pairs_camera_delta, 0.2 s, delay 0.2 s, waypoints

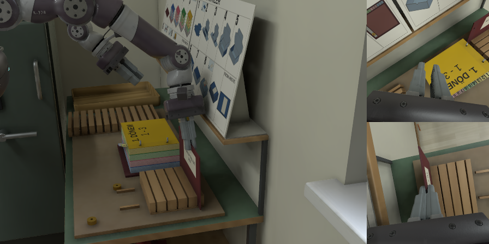R 18 59 1123, 17 98 4, -97 17 -19, 3. L -145 -136 1365, 74 64 21, -38 65 -65, 15. Base. Camera 1391, -2 -93 -37

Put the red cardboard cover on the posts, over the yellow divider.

R: position x=+2 y=-12 z=-5 rotation rx=+0.2 ry=+0.5 rz=-0.8 grip=-3 | L: position x=+0 y=+0 z=+0 | base forward=+0 left=+0 turn_left=+0.0
